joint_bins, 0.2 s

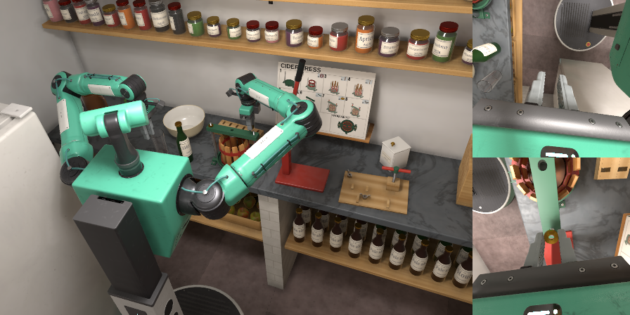R joints 113 38 -112 95 -72 82 145, 617 -201 255, 0 0 -100, 100 -5 0, 23. L joints 115 35 -72 130 127 -99 4, 318 101 400, 0 -2 -100, -99 14 0, 21. Torso joints 707. Base. Camera -681 -702 1341, 67 31 -67, 32 -94 -11

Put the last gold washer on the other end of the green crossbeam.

127 129 127 129 127 127 128 3 128 128 128 128 128 128 128 48 128 128 128 128
